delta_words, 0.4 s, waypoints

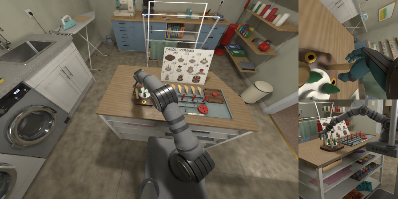R -85 602 615, 26 94 24, -62 -4 79, 46, tips 13 10 104, 20 69 105, 5 69 105. Base. Camera 709, 0 81 58, 100 0 0

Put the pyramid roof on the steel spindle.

R right 43 up 62 near 4 tipnear 1 cw 5 tipleft 2 close 1t500500500i500499500m500500500
